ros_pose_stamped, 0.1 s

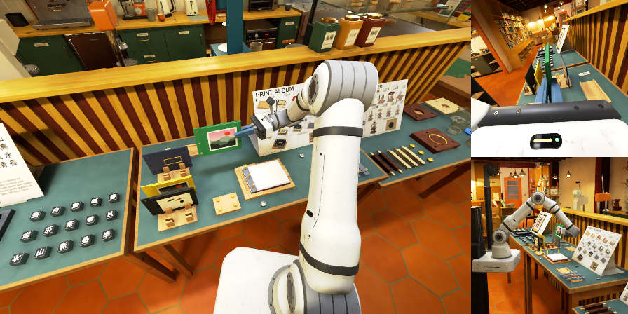R 517 237 201, -44 89 -14, 89 42 -16, 6. Base. Head 9 49. Camera 0 162 667, 65 10 -75, 16 -99 0
pose: {position: {x: 0.5170, y: 0.2366, z: 0.2010}, orientation: {x: -0.448, y: -0.607, z: -0.300, w: 0.584}}
gripper: {position: 0.0063}
base: {forward: 0.0000, left: 0.0000, turn_left: 0.000}
head: {pan: 0.156, tilt: 0.855}

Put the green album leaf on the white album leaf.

pose: {position: {x: 0.5174, y: 0.1945, z: 0.1875}, orientation: {x: -0.534, y: -0.527, z: -0.190, w: 0.633}}
gripper: {position: 0.0000}
head: {pan: 0.155, tilt: 0.855}
